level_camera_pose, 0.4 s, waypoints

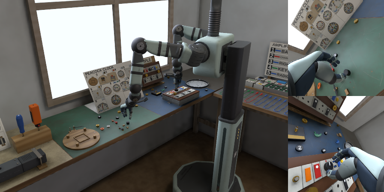R 233 718 1803, -1 100 0, 24 0 97, 33, tips 12 17 104, 20 62 105, 5 62 105, -8 34 55. L -119 747 1400, 0 100 0, 67 0 -74, 32, tips 13 -17 105, 20 -62 106, 5 -62 105, -8 -34 55. Base. Camera 800, -1 40 92, 100 2 0
R558680701499600500524500597033t500500500i500500500m500500500r500500500 L470687600500600500567500426032t500500500i500500500m500500500r500500500 B500500500

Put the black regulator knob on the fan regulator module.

R558680701499600500525500597008t500514500i500486500m500487500r500500499 Lt499500500r500500499 B501500501
